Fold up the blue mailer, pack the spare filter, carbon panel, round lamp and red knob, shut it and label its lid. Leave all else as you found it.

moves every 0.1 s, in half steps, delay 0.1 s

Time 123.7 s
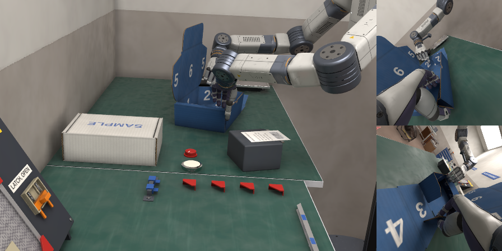C519 R528618687469592477512480403000t507545620i516553626m506545563r490543556l478542551e616572733 L537612612502598520492520402067t515494624i521411625m505413625r487412622l473410609e589556528

L471506512500534488500m499499501
L467506512500530486500
L469504512500520488500
L475504509499508492500
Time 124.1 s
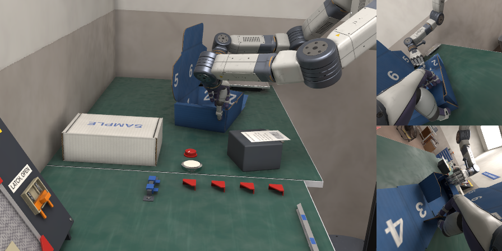C519 R528618687469592477512480403000t507545620i516553626m506545563r490543556l478542551e616572733 L532612615514597519472522407068t515494624i521412625m504411626r487412622l473410609e580555543

L483502506m499502500
hold
hold
hold
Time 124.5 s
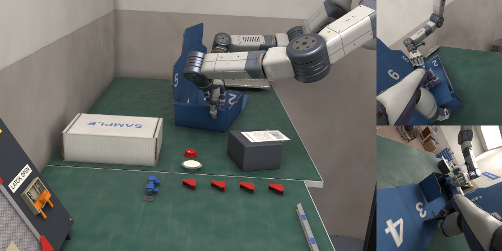C519 R528618687469592477512480403000t507545620i516553626m506545563r490543556l478542551e616572733 L529612616516597519471523407067t515494624i521412625m504412625r487412622l473410609e578555546

Lm500503499
hold
L498504498m501503499
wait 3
L499502504498500498500t500489500i500510500m500510500r500510500l500512501
L499504508496500500500t500487500i500513500m500512500r500512500l500514501
Rt511527485 L499508508498500502500t500499500i500512500m500512500r500512500l500513500
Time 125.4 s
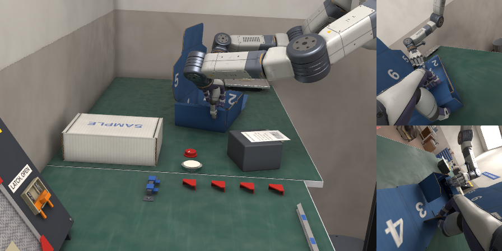C519 R528618687469592477512480403000t507545620i516553626m506545563r490543556l478542551e616572733 L530613616516597517471522407060t515492624i521420625m504416625r487419622l473420610e578555546

L499512506502500504500i500512500m500499500r500504500l499510500
R498510500 L498520502502500504500i500505500m499500500r500501500
R498508500 L496526499499500504500t500489500i500501500m499500500r500501500l500498500
R496506500 L496530497493500507500t500488500i500499500m500503500
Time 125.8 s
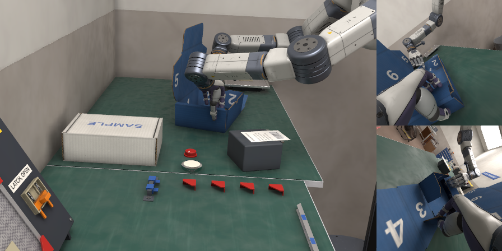C519 R528618687469592477512480403000t507545620i516553626m506545563r490543556l478542551e616572733 L529614616514597519471522407056t515493624i521425625m503418625r487423622l472428610e579556546

R496504500 L498530496487500510500t500491500
L498528498485500510500t500493500i500506499m501504500r500501500l500501500e497492494
R498504498 L498520498483500510500i500508499m500504500r500501500l500504500
R498502498502500500500 L498514498483500510500t500496500i500508499m500504500
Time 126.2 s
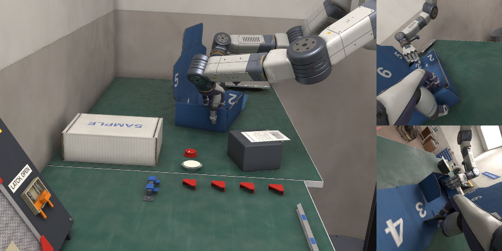C519 R528618687469592477512480403000t507545620i516553626m506545563r490543556l478542551e616572733 L529619616507599509469511405044t516484624i521427625m504422625r487424622l473426609e579555545

L498514496483502510500t500495500m500504500r500501500l500504500
L497512494483502510500t500495500i500504500m500504500l500503500
L498510496483500510500t500495499i500504500m500504500r500501500l500504500
L500508496483500508500t500495499i500504500m500504500r500501500l500504500
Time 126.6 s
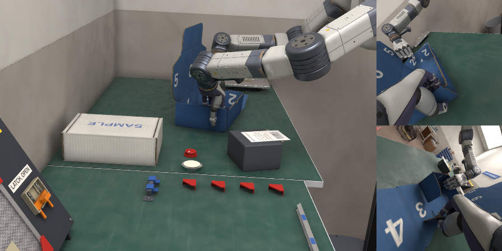C519 R528618687470593477512480403000t507545620i516553626m506545563r490543556l478542551e616572733 L528622614500600497469497405034t516478624i521432625m504427625r488425622l473430609e578553544

L500508496487500506500t500496499i500505499l500504500
L498504496492500503500t500497500m500503500r500501500l500503500
Lt500497500i500504500m500503500r500501500l500503500
Lt500497500i500504500r500501500
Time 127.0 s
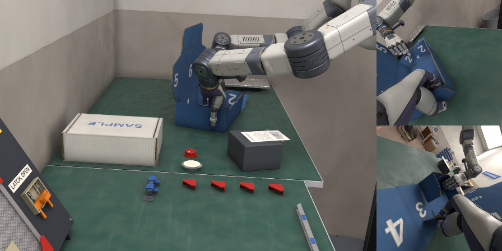C519 R528618687470593477512480403000t507545620i516553626m506545563r490543556l478542551e616572733 L528622613497599490469490406026t516474623i521435625m504431625r488426622l473435609e577552544

R500500500500500500500 Lt500495499i499506499m500503499r500501500l500502500
Lt500494499i499507499m500503499r500502500l500502500
Lt500492498m500503499l500502500
Lt500491498i500507498r500502500
Lt500489498i500509498m500503500r500502500l499502500
hold
Lt501487497i500511498m500503500r500502499
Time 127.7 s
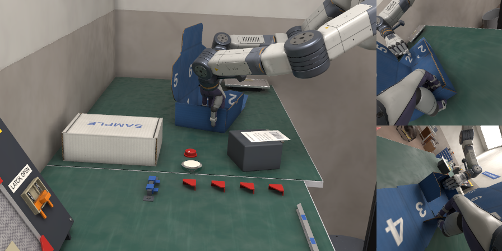C519 R528618687470592477512480403000t507545620i516553626m506545563r490543556l478542551e616572733 L528622613497600491469490406021t516472624i521437626m504436625r488430622l472439609e577552544

R500500498504498500500 L500504496498500500500t501485496i499512497m500504499r500502499l500502500
L497506494t501483495i499513496
Rt512528485i506472485 L497506492t501482495i499514496m500505499l500502500
L497506492t502481494
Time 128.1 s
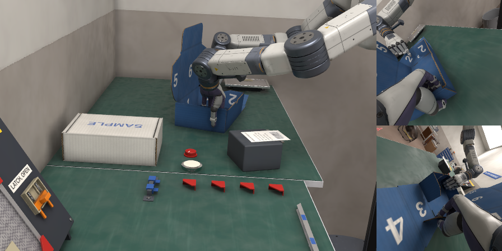C519 R528618686470593478512481403000t508545620i516553626m506545563r490543556l478542551e615572733 L528622613497599490469490406020t515472624i521437626m504436625r488432621l472441609e577552544

Lt502480494i499515495r500501500
hold
Lt502479493i499516494m500506498
Lt502478492i500516494r500501500
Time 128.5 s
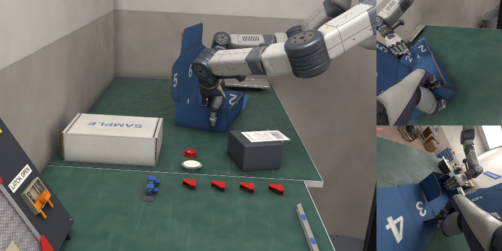C519 R528618686470593478512481403000t508545621i517553626m506545563r490543556l478542551e615572733 L528622613497599490469490406019t515471624i520438626m504437625r488433621l472441609e577552544

hold
Lt503476492i500517494r500502500
hold
Lt503475491i498517494m501506498
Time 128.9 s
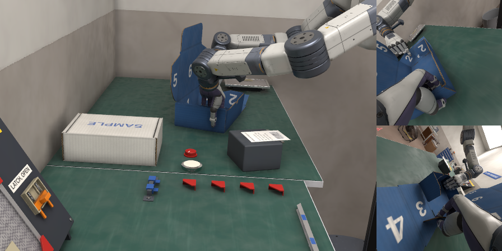C519 R528618686470593478512481403000t508544621i517553626m506545563r490543556l478542551e615572733 L528622612497599490469490406015t516469623i522440625m504438624r488434621l472441609e577552544

Lt503473489i498520493m501508497r500502500l500502500
hold
Lt503472488i499520492m500507497r500502500l500503500
Lt503472488i499519492m500506498r500502500
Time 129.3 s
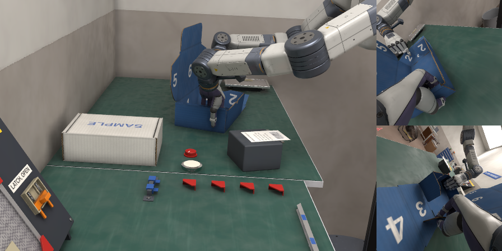C519 R528618686470593478512481403000t508544621i517553626m506545563r490543556l478542551e615572733 L528623612497599490469489406005t516463622i521444625m504443623r488436621l472443609e577552544

hold
hold
R502502498500506500500 Lt502477490r500502500l500501500
R505500493500514500500 Lt501478491i494516493
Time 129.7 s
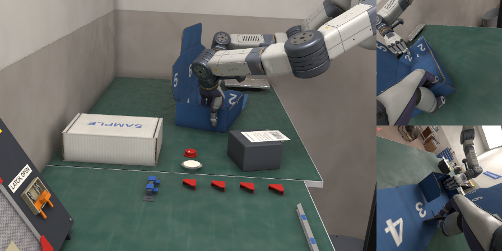C519 R528618686470593478511481402000t508544621i517553626m506545563r490543556l478542551e616572733 L527623612497599490469489405004t518464622i526445625m504444623r488438621l472445609e577552544

R506500487502524500500 Lt500480492m500503499
R508500481502532500500 Lt500481493i495515494r500501500
R507500479502536502500 Lt501483493i497514494m500502499
R505500479500538502500 Lt501484494
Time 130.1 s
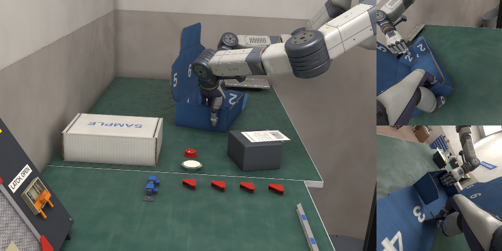C519 R530618683466593486490481402000t508544621i517553626m506545563r490543556l478542551e623575735 L528623612497599490469489406005t517464622i522445625m504444623r488440621l472445609e577552544

R505502477500538500500 Lt501485495i498513495m500502500
R503502475500538500500t512529483
R501502476500538500500 Lt502486495
R501502476502538500500 Lt502486495i500512495m500501499
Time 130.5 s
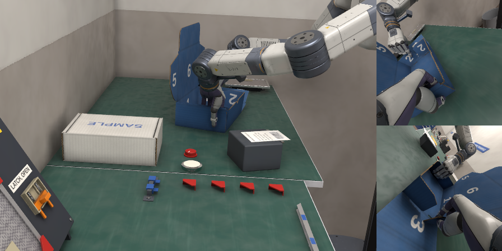C519 R530618679463593495464481409000t508544621i517553626m506545563r490543556l478542551e630578734 L528623612497599490469489406005t515464623i520445625m504444624r488440621l472445609e577552544

R499502476502538500500 Lt502488496i500511496
R497502474502538500500
R495502476500540500500 Lm500501500
R493502477500538500500 Li500511495
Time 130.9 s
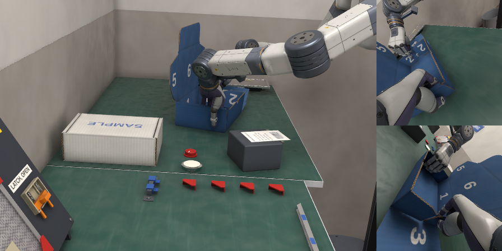C519 R530617675463593505440480423000t508544621i517553626m506545563r490543556l478542551e634584726 L528623612497599490469489406006t516464623i520445625m504443624r488440621l472445609e577552544

R493504477502538498500
R491504477502538498500 Lt501486495i499513495m500503499l500502500
R489504479502540498500
R487504479502540500500 Lt501484495i499514495
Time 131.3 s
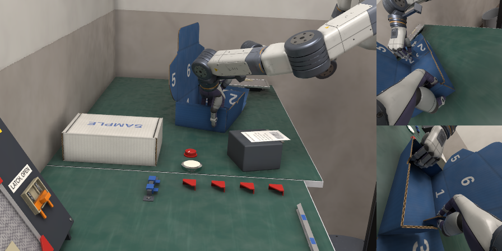C519 R528617671466593515421480442000t508544621i517553626m506545563r490543556l478542551e636592710 L528623612497599490469489406005t516464623i521445625m504444624r488440621l472446610e577552544

R487504479502538498500e500522415
R486504482502538498500e490512433 Lt502486496i499513495l501502499
R484504482502538498500e481506446
R484506482502538498500e476500453 Lt501489496i499511495m500501500
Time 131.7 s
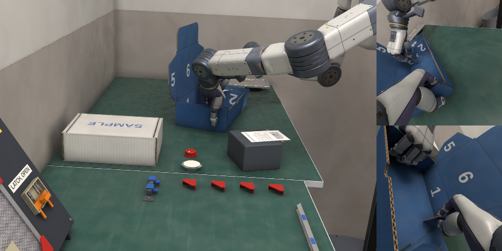C519 R525617668471593524408480466000t508545621i517553626m506545563r490543556l478542551e635595696 L528622612497599490469489406005t516465623i520445626m504444624r488440621l472446609e577552544

R488506485502528498500e480500468 Lt501490497i500510496
hold
Ll501500500
Li499509497m501500500
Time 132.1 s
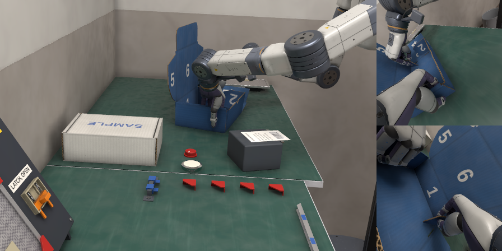C519 R524617666474593528404480478000t508545620i517553626m506545563r490543556l478542551e633595692 L528623612497599490469489406006t516466624i521446625m504444624r488440621l473446609e577552544

Ll499500500
R498504496500500500500 Lt501490497l499500500
R496504497493506509500e507500507
R491504495488512520500e512500515 Lm499500500
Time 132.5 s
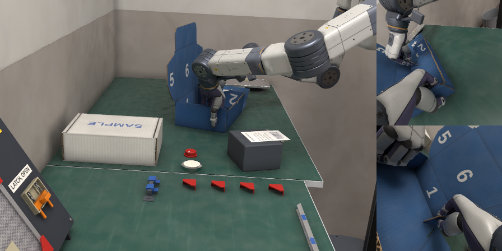C519 R523617666470592525405474482000t508545620i517553626m506545563r490543556l478542551e633595692 L528623612497599490469489406006t516466624i521446626m505444624r488440621l472446609e577552544

R487506494487512524500e512500517 Lt501491497l501501500
R483506492487510526500e510500513
R481506492487508526500e510500513
R485506492489506526500i506473486e508500515
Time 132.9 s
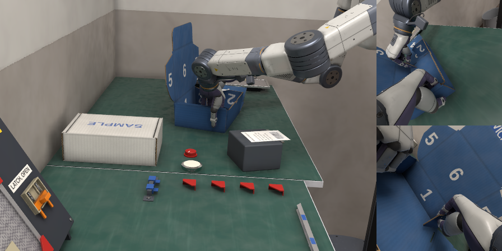C519 R519617665457588521410458492000t507546620i517552625m506545563r490543556l478542551e636595695 L528623612497599490469489406007t516466624i521446625m504444624r488440621l473447609e577552544

R487506494491502523500e504498520 Lt501488497m500501500l500501500
R489506495492498517500e502498520 Lt500486496
R494504497495498511500t514527484i505475487e500498512
Lt500488497
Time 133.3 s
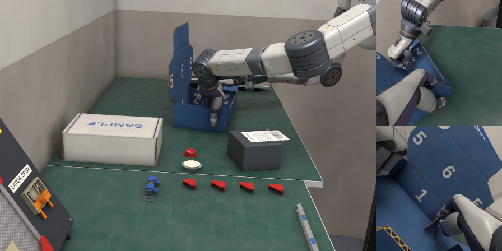C519 R517618665446583517416446495000t506547619i517551625m506545563r490543556l478542551e636595698 L528623612497599490469489406007t517467624i521447625m504445624r488440621l473448609e577552544

Lt499489497i499507497
Lt499490497r500499500
Rt514524487i504478489 Lt499491498i500506498
R504498500501494492500t506511495i501490496
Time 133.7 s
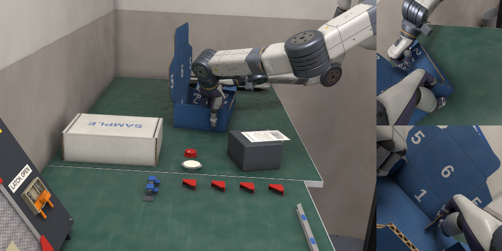C519 R517618664446582517416446495000t506547619i517550625m506545563r490543556l478542551e636595698 L528623612497599490469489406007t517468624i521447625m504445624r488439621l473448609e577552544

R510496501504488483500t500499500i500501500 Lt499491498m500499500
R517492504505482477500t500497500i500502500 Lt499492498i499505498r500499501
R523490507505476473500t501496500i500504499 Lt499493498i499504498
R521490509505476475500t505485503i499515500m500500502r500499502l500499501 Lt499494498
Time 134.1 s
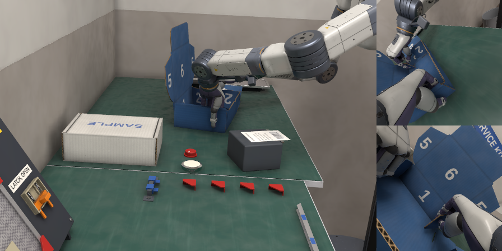C519 R521616665456589513410458484000t505543619i517553625m506545563r490543556l478542551e633592708 L528623612497599490469489406007t516467624i521447625m504444624r488438621l473448609e577552544

R516492512503480479500t507479504i498519499m500499507r500498506l501498505 Lt499493498r500501500
R514494512502484482500t508481504i498514500m500500505r500498504l500499504 Lt500491497i500505498
R512492513502484484500t505491502i499505500m500500503r500497504l501498506 Lt500489497i500506498m500501500
R511494511502484486500t503498501i500499501m500498504r500498504 Li499507498r500501500
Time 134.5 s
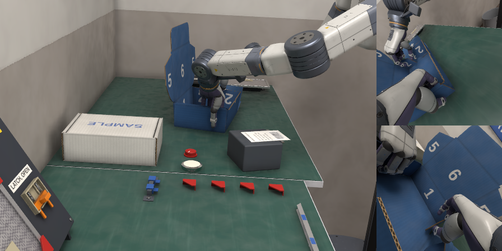C519 R524615667467594510409471472020t513523624i515570625m506544568r490541561l478540555e629586719 L528623612497599490469489406007t516467624i521446625m504444624r488439621l473448609e577552544

R510494513500484486500m500498504 Lt500489497
R508494513500486484500m500499504l500500502 Lt500491497r500501500
R508494515500486484500t501501500r500500502 Lt500492498i500507497
R508496517502480482500t501501500m500501502 Lt500493498i500506497m500499500
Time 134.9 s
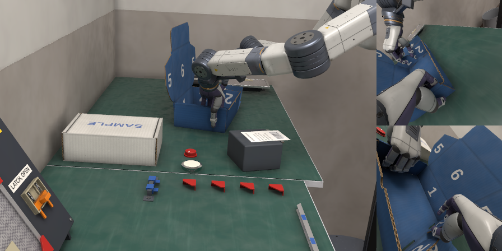C519 R527614670476597508410481462017t514524624i515569625m506542572r490539564l478539559e625581726 L528623612497599490469489406006t515466624i521446626m504445624r488440621l473448609e577552544

R509496521501474480500r500501501 Lt500494498r500501500
R507486521500470484500r500501501 Lt500493498
R506476515499466488500 Lt500491498
R503460510497466492500 Lt500488497i499508498m500501500r500501500
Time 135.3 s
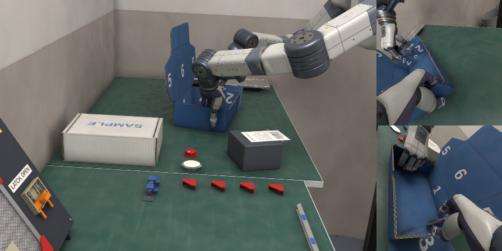C519 R529611673486599505418491443017t515524624i515569625m506543574r490540566l478539559e620573735 L528623612497599490469489406007t515467624i521446625m504444624r488441621l473448609e577552544

R500448504493466493500 Lt501487496i499508497
R498442500491464493500 Lt501489496
R496440499489464493500 Lt500492497i500508497r500501500
R498456498492474497500 Lt500493498i500507497
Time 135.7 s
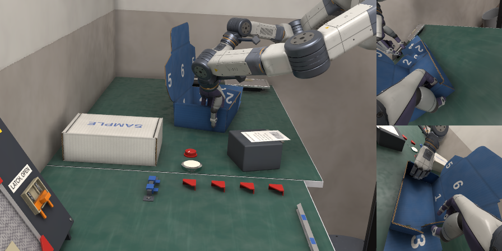C519 R529600674490599497434491425017t515524624i515569625m506543574r490540566l478539559e615564741 L528623612497599490469489406006t515466624i520446625m504445624r488442621l473448609e577552544

R498480498 Lt500493498
Lt500492498r500501500
Lt500491498
Lt500490497i500508498
Lr500501500
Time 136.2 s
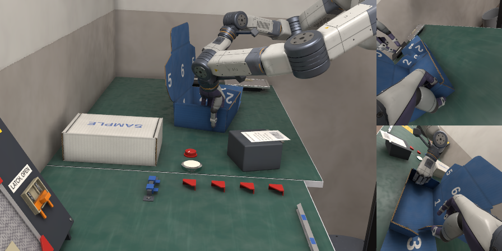C519 R529597673490599494438490422017t515524624i515569625m506543574r490540566l478539559e614563741 L528623612497599490469489406006t515466624i521446625m504445624r488443621l473448609e577552544

hold
R502500500 Lt500492498i499507497
R504500500 Lt500494498
Lt500494499i499506498
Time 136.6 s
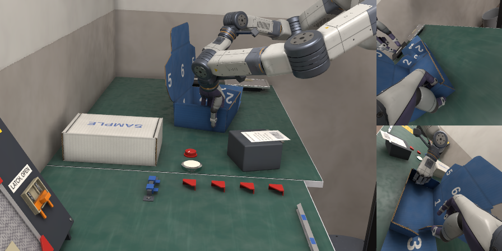C519 R529597673490599494438490422017t515524624i515569625m506543574r490540566l478539559e614563741 L528623612497599490469489406006t515466624i521446625m504445624r488444621l473448609e577552544

hold
Lt500493498
Lt500495498i500505498
R508502503500500498500 Lt500496499i500504499m500499501
R539512507496496499500 Lt500497499
R560528511492496499500 Lt500494498
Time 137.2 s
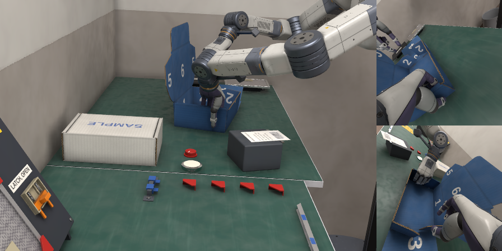C519 R531597673491599494438490422017t515524624i515569625m506543574r490540566l478539559e616563743 L528623612497599490469490406007t515467624i521446626m504444625r488444621l473448609e577552544

R551550508492500499500 Lt500496499
R525564503496504499500
R506564499
R495550491 Lt500497500
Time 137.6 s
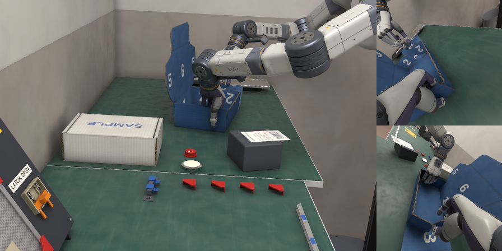C519 R539608675492599490438487423017t515524624i515569625m506543574r490540566l478539559e624566745 L528623612497599490469489406008t515467624i521446626m504444625r488444621l473448609e577552544

R483528474
R477510461500498500500 Li500503499
R478502454500494500500 Lt500497499m500499500
R486500451500488500500 Lt500498499
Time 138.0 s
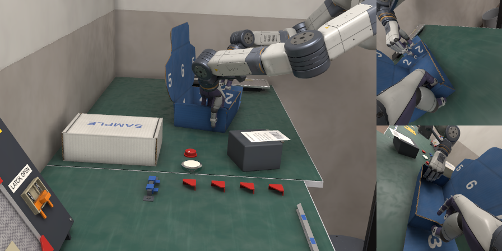C519 R536613669492599490439487422017t515524624i515569625m506543574r490540566l478539559e620569739 L528623612497599490469489406008t515468625i521446626m504444625r488444621l473448609e577552544

R496500452500486500500 Li500502499
R504500453500486502500
R508500455500486502500 Lt500496499i500503499
R515502458500486500500t500501500 Lt500493499m500501500
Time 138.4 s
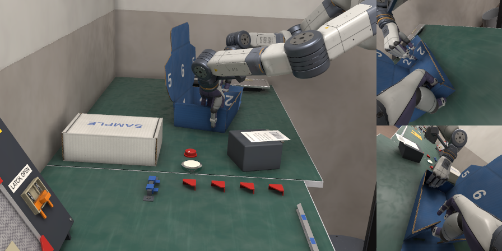C519 R535613659492599489447487417017t515524624i515569625m506543574r490540566l478539559e615571734 L528623612497599490469489406009t515468624i521446626m504443625r488444621l473448609e577552544

R521504461500486500500 Lt500492498i499504499
R521502471500486500500
R502494500 Lt500495499
R483484528 Lt500496499
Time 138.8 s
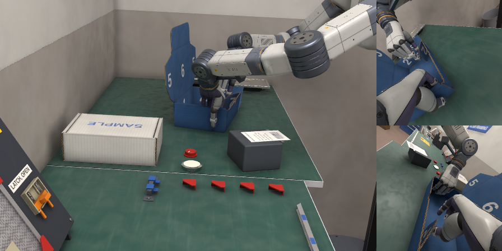C519 R539613652494599489455487412017t515524624i515569625m506543574r490540566l478539559e614572732 L528623612497599490469489406007t515467624i521446626m504444625r488444621l473448609e577552544

R476476549498504500500 Lt500497500
R482472553498508500500 Lt500498500
R492460549500510500500 Li500503499
R494450529500510498500
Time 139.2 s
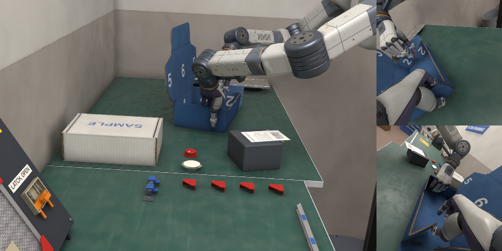C519 R535608662493599488452486413016t515525624i515569625m506543574r490540566l478539559e615568737 L528623612497599490469489406008t515468625i521446626m504444625r488444621l473448609e577552544

R478446487500510498500
R468454456500510500500 Lt500498499i500502499
R477474461
hold
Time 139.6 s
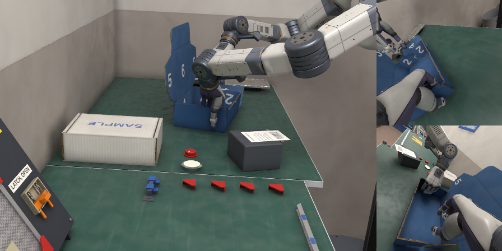C519 R531598659492599488446486417016t515525624i515569625m506543574r490540566l478539559e609567734 L528623612497599490469489406008t515468625i521446626m504444625r488444621l473448609e577552544

hold
Lt500497499
Lt501496499i500503499
Rt500498501i500503501m500500503
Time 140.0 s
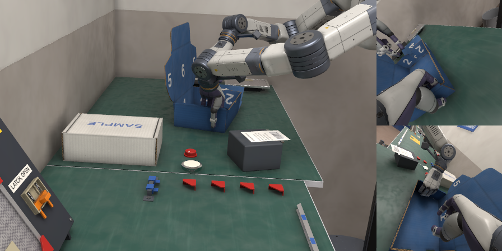C519 R531598658492599488446486417016t515525624i515569625m506543574r490540566l478539559e609567734 L528623612497599490469489406009t515468624i521446626m504444625r488444621l473448609e577552544

Rt500489502i500512502m499501514r500499508l501499503
Rt500476501i500525501m498517537r499502529l502497517
Rt500469499i503528499m496548547r495535553l498515542
Rt501473497i504524497m498559536r497558547l493550545
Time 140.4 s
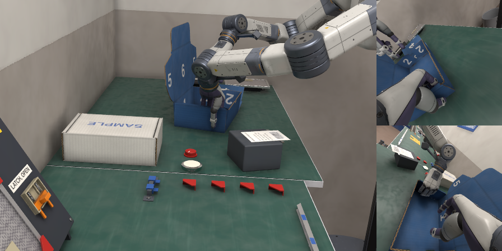C519 R531598658492599488446486417044t515509626i515587628m505549600r490538585l480536570e609567734 L528623612497599490469489406008t515468624i521446626m504444625r488444621l473448609e577552544

Ri505514497m500548515r499558526l492563526
Rm501521500r501538504l494548503
Rt500498499m501508499r501517498l500522494
Rt500501501i501498501m500499500r500503498l500502499 Lt500495499
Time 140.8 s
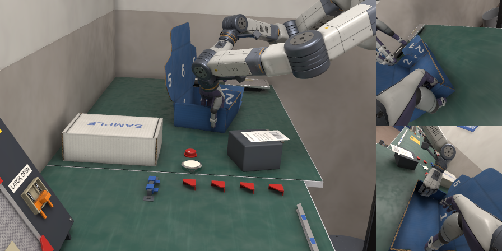C519 R531598658492599488446486417096t515488623i521606624m504604625r488602623l472597606e609567734 L528623612497599490469489406008t515468624i521446626m504444625r488444621l473448609e577552544

R495500493500498500500t500513501i500488501m500487500r500490499l501488504 L502500502500498500500t501494499
R488500481t500516501m500488500l500494503 L509500505
R487502475500494500500i500488500m500488500r500488500l500492503 L515500508500494500500t501495499
R489502475500492500500t499510499i500489499m500488500r500488500l500492501 L519500510500492500500t500496499
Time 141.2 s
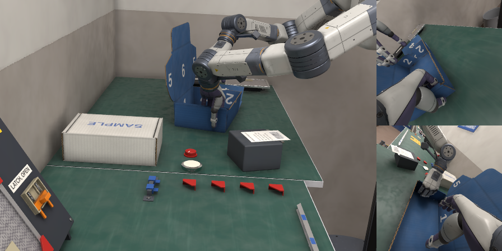C519 R529598656493599488447486416077t516501625i521594625m504593625r488594621l472592608e606567732 L529623613497599490470489405008t516467625i521446626m504444625r488444621l473448609e578552543

R491502477500490500500t499510500i500488500m500488500r500488500l500492501 L522500511500490500500t500497499
R493500479500490500500t500506500i500495500m500495500r500495500l500495500 L524500513500490500500
R496502480500490500500t500505500i500495500m500496500r500496500 L526502515500490500500t500498499
R498502480500488500500t500504500m500499500 L528502517500490500500
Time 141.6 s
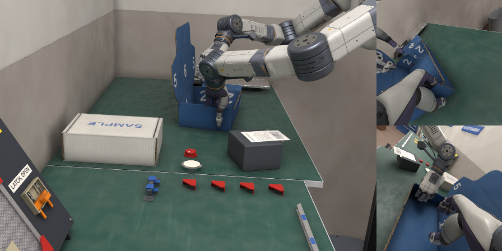C519 R527598651494599488453486413057t515511624i521583625m504583625r488583621l472583609e603567728 L533623615498599490477489403008t515468625i521446626m504444625r488444621l473448609e580553540

R499502478500488500500t500500501i500499500r500499500 L530500516500488500500t501496499
R501502476500488500500t500505500i500497500m500498500r500499500 L530500516500488500500t501493499
R505504477500488500500t500501500i500499500m500499500 L528500517500488500500t501491498i500503499m500501499
R509504475500486500500t500500499 L527500519500488500500t501493498
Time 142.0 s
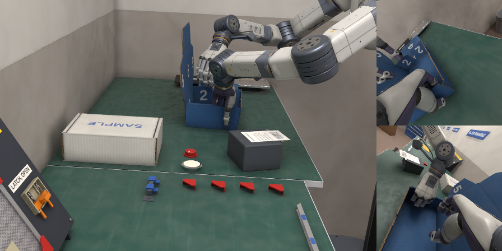C519 R527599646495599488461487409051t515514625i521580625m504581625r488581621l472583609e600567725 L539623619498599489485489402008t516468625i521446626m504444625r488444621l473448609e582554538

R511506474500486498500t500498500 L524500517500490500500t500495499
R511506472500486498500 L522500515500492500500
R510506470500488498500 L520500512500492500500m500500501
R508506469500490500500 L517500510502494500500
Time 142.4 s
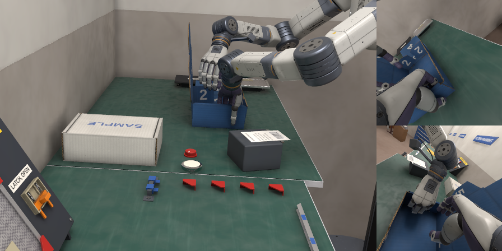C519 R530600641497599487470487406052t515513624i521580625m504580625r488581621l472583609e598567721 L544623622499599489492489401007t516467625i522446626m504445624r488444621l473448609e583555536

R506508467500492500500 L511500507502496500500t500496499i499503499m500499501e500496496
R502508466 L504500503500498500500t500497499
R498512466500498498500
R496518468 Lt500498499
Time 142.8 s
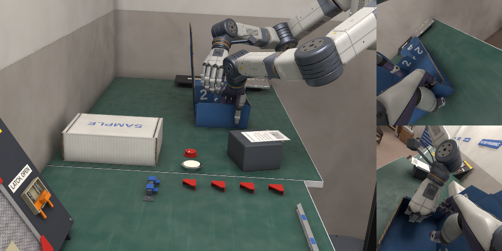C519 R530602634498599487474487404052t515513624i521580625m504580625r488581621l472583609e595568716 L546623623499599490495490401008t516468625i521446626m504444625r488444621l473448609e583554536

R497516478
hold
Lt500496499
Lt500494499
